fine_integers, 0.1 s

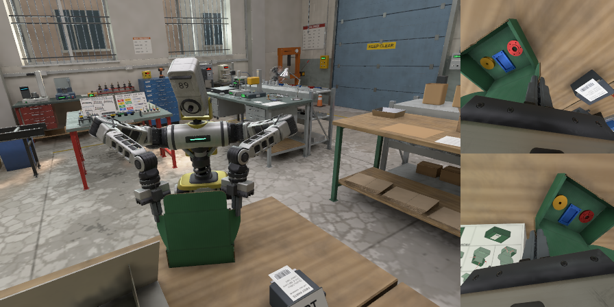R 511 -136 1011, 14 9 -99, -62 78 -2, 2. L 514 142 1010, 14 -9 -99, 63 78 2, 2. Base. Camera 1354 93 1541, -94 4 -34, 6 100 -5
51103,-13613,101064,-9842,28147,555,207,51355,14188,101026,10002,28091,-511,207,0,0,0

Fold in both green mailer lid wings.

50379,-12629,100658,-6909,28730,375,41,50558,13240,100620,7041,28681,-310,31,-8,5,1
